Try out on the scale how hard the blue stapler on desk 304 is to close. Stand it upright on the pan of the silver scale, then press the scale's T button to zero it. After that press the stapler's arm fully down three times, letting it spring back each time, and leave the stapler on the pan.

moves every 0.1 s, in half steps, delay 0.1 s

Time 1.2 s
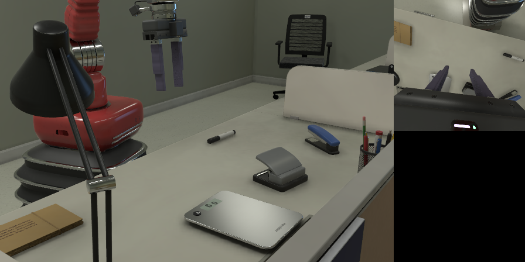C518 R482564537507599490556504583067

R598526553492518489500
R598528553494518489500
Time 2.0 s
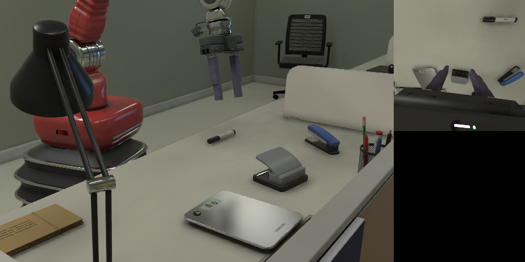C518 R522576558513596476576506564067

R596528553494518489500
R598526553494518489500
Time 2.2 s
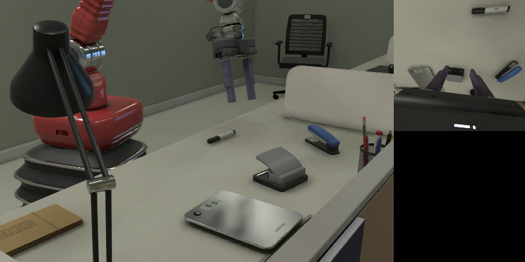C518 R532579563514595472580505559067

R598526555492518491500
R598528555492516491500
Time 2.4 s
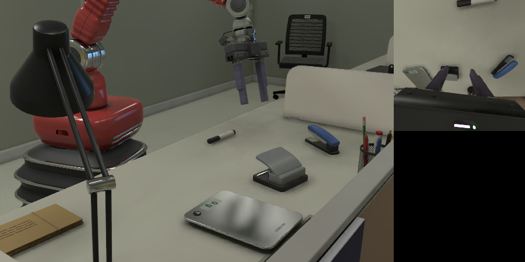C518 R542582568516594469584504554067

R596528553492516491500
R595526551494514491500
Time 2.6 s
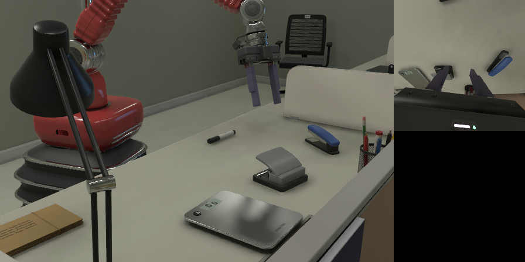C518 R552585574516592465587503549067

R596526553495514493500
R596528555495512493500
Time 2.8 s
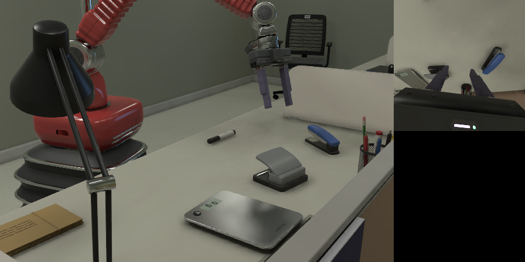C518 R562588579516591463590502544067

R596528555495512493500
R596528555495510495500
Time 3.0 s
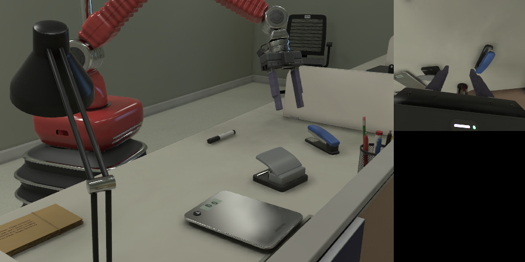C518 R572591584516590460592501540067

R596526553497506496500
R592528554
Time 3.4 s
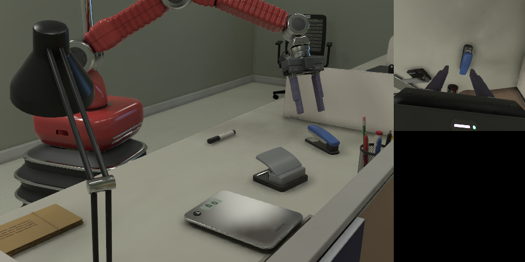C518 R591597595515589458593501536067

R534506518
hold
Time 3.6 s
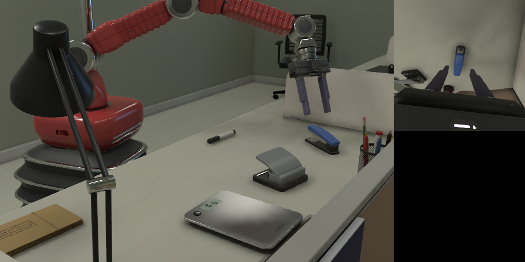C518 R595598597516589458593501536067

hold
hold
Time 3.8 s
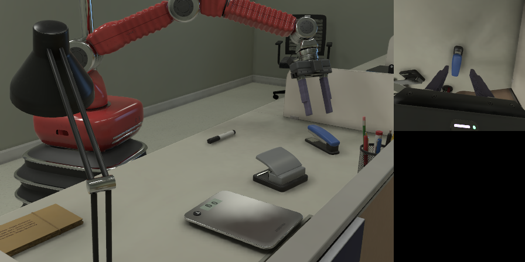C518 R597599598516589458593501536067

hold
hold
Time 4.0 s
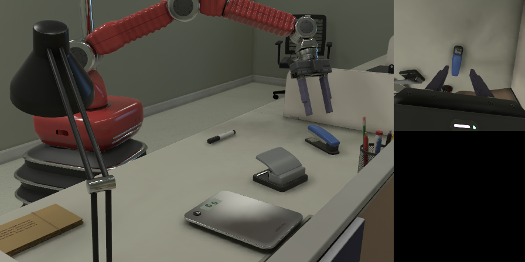C518 R597599598516589458593500536067

hold
R500496500
R500494500
hold
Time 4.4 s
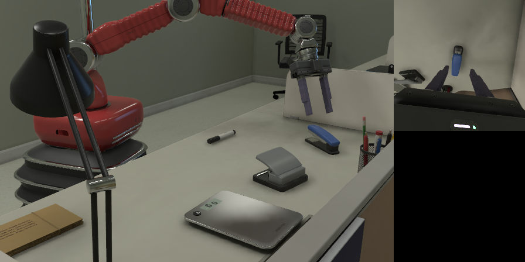C518 R597599598516589458593500536067

hold
hold
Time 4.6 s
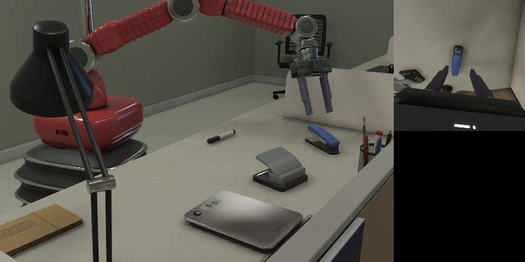C518 R597599598516589458593500536067

R497510493
R493524483
R492544471
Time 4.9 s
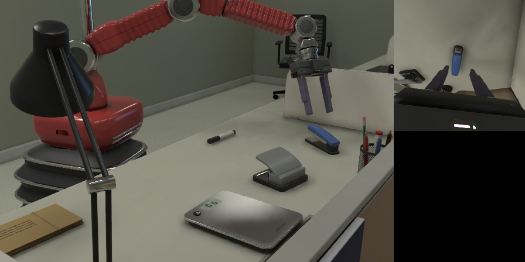C518 R597599598516589458593500536067

R497556464
R503566461
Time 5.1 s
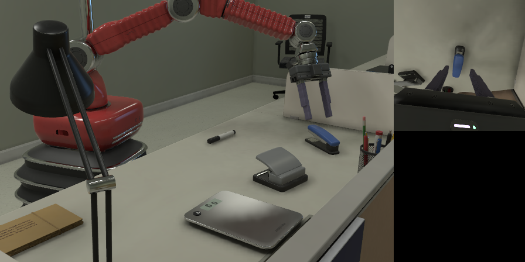C518 R596603595516589458593500536067

R507564462
R507550472
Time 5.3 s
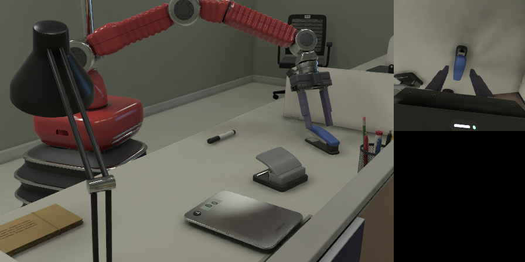C518 R596610591516589458593500536067

R506534480
R502516491
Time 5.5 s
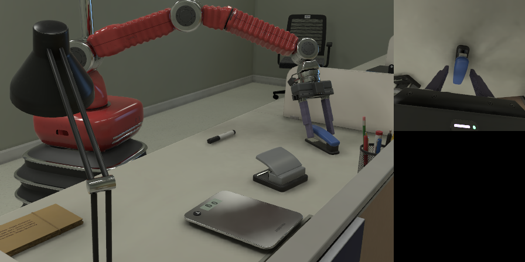C518 R597616588516589458593500536067

hold
hold
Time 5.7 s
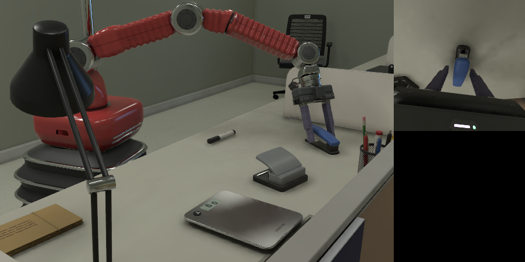C518 R597619587516589458593500536067

hold
R500496500500500500460
R500496500500500500460
R500498500500500500460
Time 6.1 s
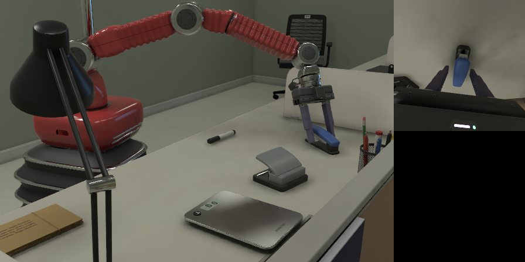C518 R597618587516589458593500536067

hold
hold
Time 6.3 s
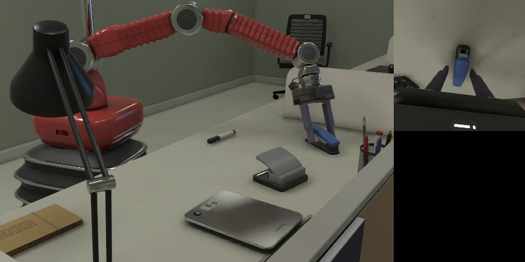C518 R598618587516589458593500536067

R498496500500500500460
R498496500500500500460
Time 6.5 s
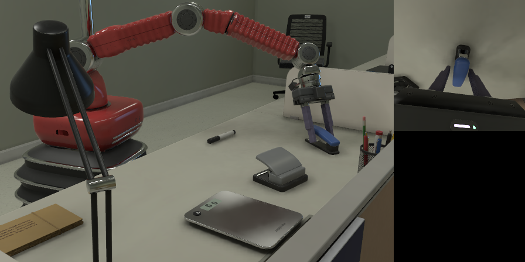C518 R598619587516589458593500536053

R500496500500500500460
R500498500500500500464
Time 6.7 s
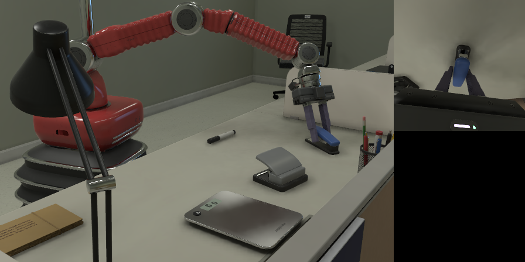C518 R597618587516589458593500536036

hold
hold
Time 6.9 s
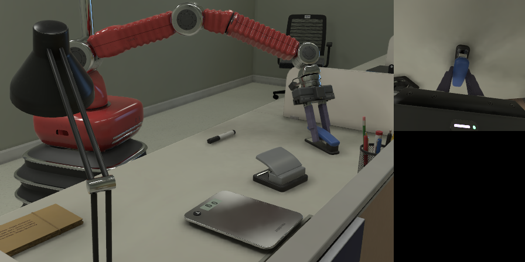C518 R598618587516589458593500536036

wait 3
R498476500
R498452500
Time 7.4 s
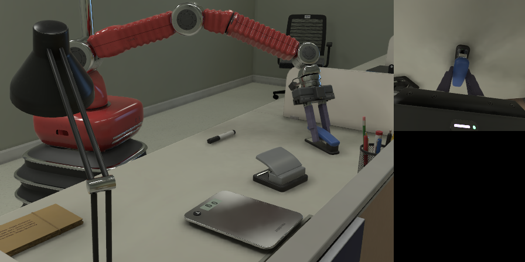C518 R598618587516589458593500536036

R500416498500500498500
R497396494
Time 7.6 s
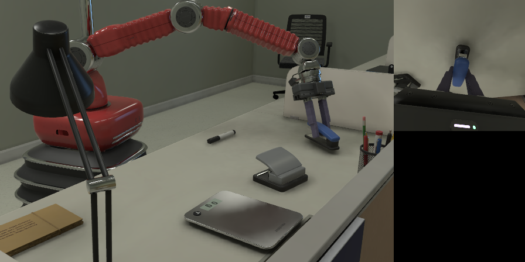C518 R597613587516589458593500536036

R488386478500498500500
R476396458500496500500
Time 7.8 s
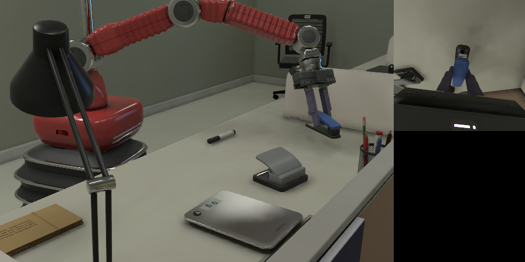C518 R597605586517589458593500536036

R461422432500494500500
R451448414498492500500
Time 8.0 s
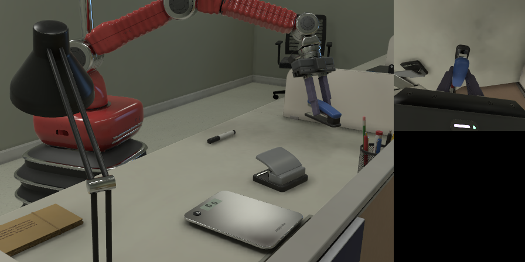C518 R594593581517589458592500538036

R445476401498488500500
R444488399500488500500
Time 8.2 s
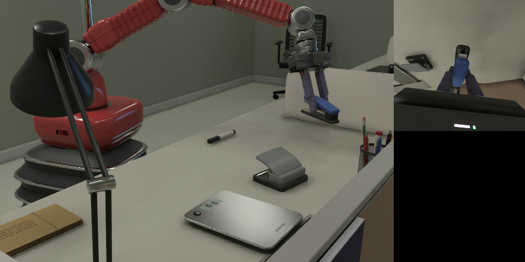C518 R589589572519589459591500541036

R442494399500488500500
R442494399500486500500
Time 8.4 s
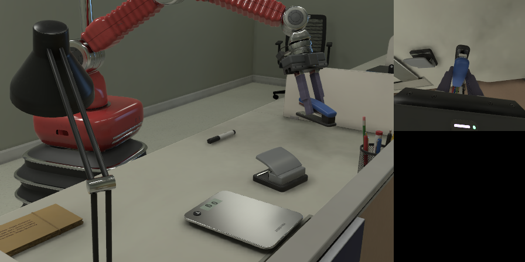C518 R585589564520589460590500545036

R442496399498484500500
R442496397500484500500
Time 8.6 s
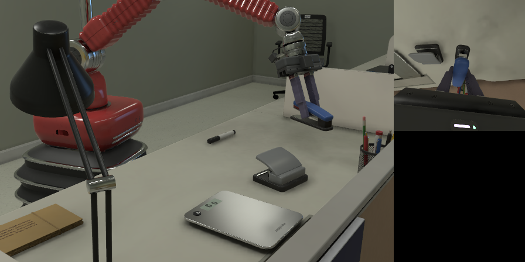C518 R579588554522589461587500549036

R442496399500486500500
R442496397500486500500
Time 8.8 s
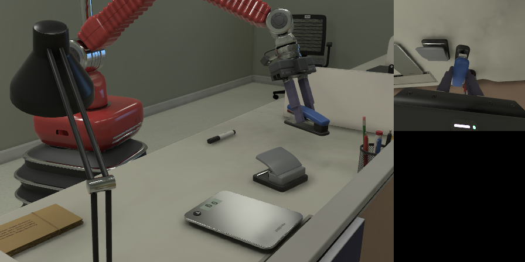C518 R572589541525589463584500555036

R444496399498484500500
R442494399498484500500
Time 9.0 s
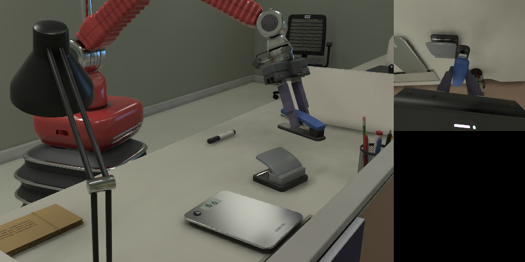C518 R566589531527589464581500559036

R442496399498484500500
R442496399498484500500
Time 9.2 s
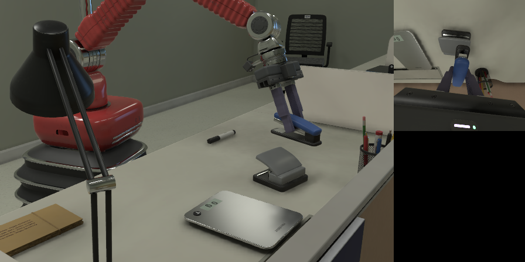C518 R560588521529589465577500564036

R444496399500484500500
R442496399500484500500
